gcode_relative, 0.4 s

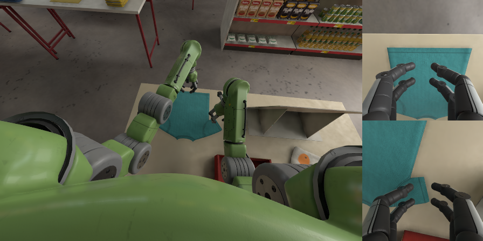R 426 -171 62, 0 0 -100, 35 -94 0, 36, tips 18 -26 146, 18 26 147, -18 25 146, -18 -25 147. L 595 24 88, 0 0 -100, -3 -100 0, 31, tips 18 24 147, 18 -23 146, -18 -23 146, -18 23 146. Base. Camera 94 6 692, 42 5 -91, 11 -99 0

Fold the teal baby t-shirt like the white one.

T1 G91 G1 X-7.9 Y2.1 Z-7.2 A-0.1 B0.0 C2.4 S35.9
T2 G91 G1 X8.6 Y-36.6 Z-11.4 A-0.2 B0.1 C0.7 S32.2
